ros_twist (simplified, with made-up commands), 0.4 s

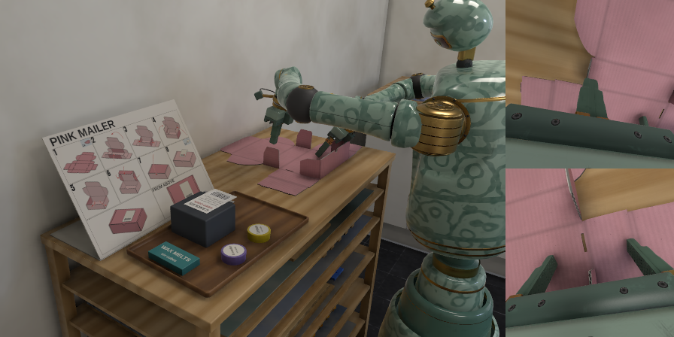R 519 -195 18, 56 -1 -83, -2 -100 0, 110. L 609 33 99, 22 0 -98, -1 -100 0, 0. Base. Camera -126 1254 606, 51 -76 -39, -83 -56 2

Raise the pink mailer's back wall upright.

right_twist: {linear: {x: 0.000, y: 0.000, z: 0.000}, angular: {x: 0.00, y: 0.00, z: 0.00}}
right_gripper: {position: 0.110}
left_twist: {linear: {x: 0.124, y: -0.006, z: -0.117}, angular: {x: 0.00, y: -0.21, z: -0.02}}
left_gripper: {position: 0.000}
cmd_vel: {linear: {x: 0.000, y: 0.000}, angular: {z: 0.000}}
